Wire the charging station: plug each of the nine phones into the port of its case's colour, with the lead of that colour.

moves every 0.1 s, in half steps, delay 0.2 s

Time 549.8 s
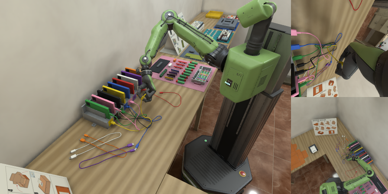C539 R490660446451536420579557478001t518535607i519557608m507545563r490543555e532584534

R535464508500496462500
R532468508503502462500
R529472508506506465500
R525478507508510465500e508492503
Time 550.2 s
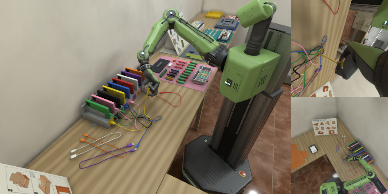C539 R498653448465547419592533479001t518535607i519557608m507545563r490543555e534583535

R521484505513514466500
R515490502515518469500
R510490499515520472500
R510502499515522475500
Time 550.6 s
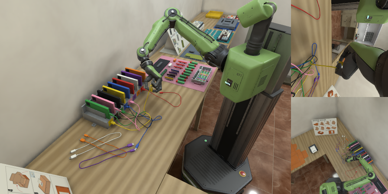C539 R502650449470561426595513472001t518535607i519557608m507545563r490543555e535580535

R510506499515524475500
R510512499515524472500
R510514499514524474500
R513518499514524474500
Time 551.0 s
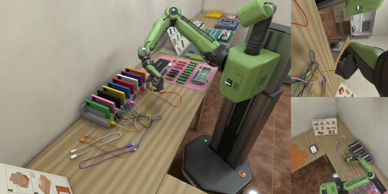C539 R505652449472575440589498455001t518535607i519557608m507545563r490543555e535579534

R514522501514524474500
R517524501515524472500
R517526501514524474500
R518530502512524472500
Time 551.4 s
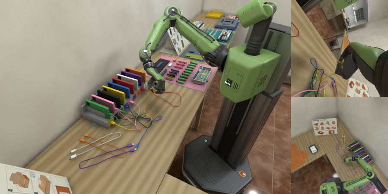C539 R508656450477584452580488441001t518535607i519557608m507545563r490543555e534579533

R518532502512524472500
R520534504512522472500
R523534504512522472500
R523536504512524472500
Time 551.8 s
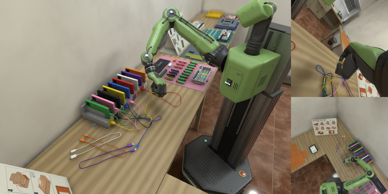C539 R512663451488592463566479428001t518535607i519557608m507545563r490543555e532581532

R524534502512524472500
R525534504512522472500
R525534504512522472500
R527536505514524471500
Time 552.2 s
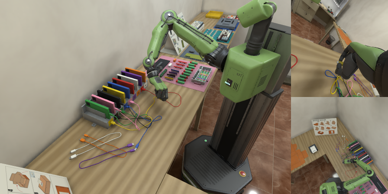C539 R517671452501596472548475416001t518535607i519557608m507545563r490543555e530585532

R528536507514524471500
R530536505515522472500
R530534505514522474500
R530532505514522474500
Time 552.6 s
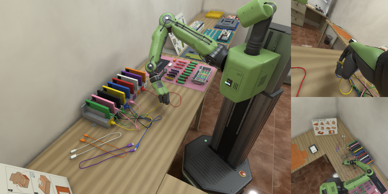C539 R524678454517596480527476407001t518535607i519557608m507545563r490543555e528588532

R531532507512524472500
R531532507514524474500
R531530507514524474500t500513493
R530526505514522474500
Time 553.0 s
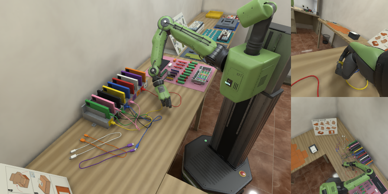C539 R531686455535593485505483402001t518535607i519557608m507545563r490543555e527593532

R528524507512520475500
R524520505511516479500
R520516504508514485500
R511510500506508492500
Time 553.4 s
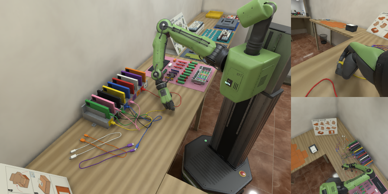C539 R537690457547587487490490401001t518535607i518557608m507545563r490543555e526596533

hold
hold
hold
hold
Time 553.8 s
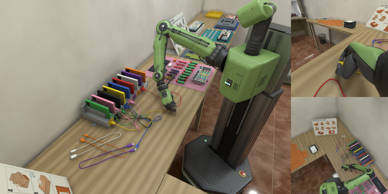C539 R539691457549586488486494401001t518535607i518557608m507545563r490543555e525597533

R500510500500502506500
R500520500500506511500
R501524501499506514500
R501520501501506513500
R501516501502506511500
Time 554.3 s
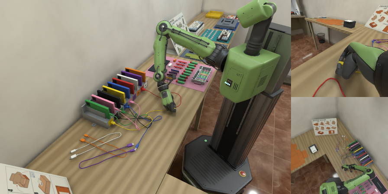C539 R538694457545588486484493402001t518535607i518557608m507545563r490543555e526600534

R501512499501506510500
hold
R500502500
hold
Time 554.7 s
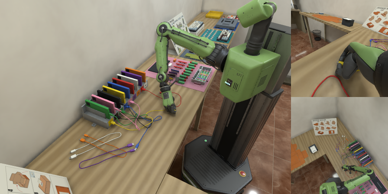C539 R538697457537592485481492402001t518535606i518557608m507545563r490543555e527602536

hold
Rt501511494i502490494r500500501
Rt501504497i501497497m500499505r500499505
Rt500497500i500505500m500500506r500497507
Rt499493501i499508500m500498508r500499506
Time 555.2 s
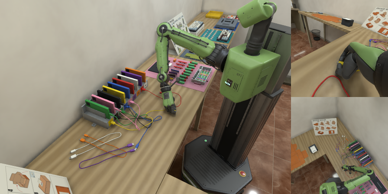C539 R538697457537592485481492402001t518535606i518557608m507545563r490543556e527602536

Rt499492503i499508501m500500507r500499507
Rt499493502i499504500r500500507
Rt499494501
Ri500499500r500500503
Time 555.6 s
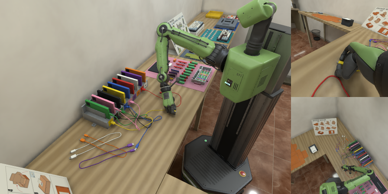C539 R538697457537592485481492402008t518531606i518566608m507543573r490540565e527601536

hold
hold
Rr500500499
hold
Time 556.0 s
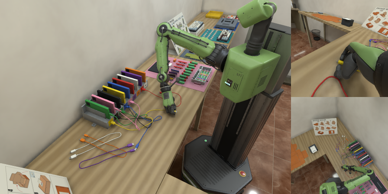C539 R538697457537592485481492402011t518528606i518565608m507544574r490540569e527601536

R499500501506498500500t498498501r500500498
R496500501514494501500
R492500500515494502500r500500498
R486500499508498503500
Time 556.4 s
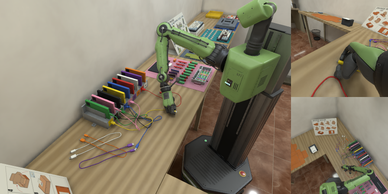C539 R538697457537592488482495402012t517527606i518565608m507544574r490540567e525598532

R487500501t500501500
Rt501502500
R499500501
hold
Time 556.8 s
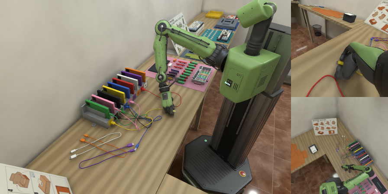C539 R536697457536593494484500401012t516527607i518565608m507544574r490540566e523596529

hold
hold
hold
hold
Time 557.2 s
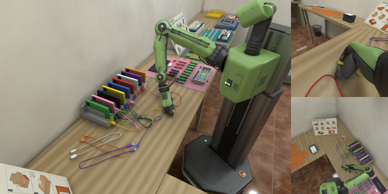C539 R535697457536593494484500401011t517528607i518565608m507544574r490540566e523596529

R500500500
R493498501491500503500
R489498502484500504500
R490502504487502504500
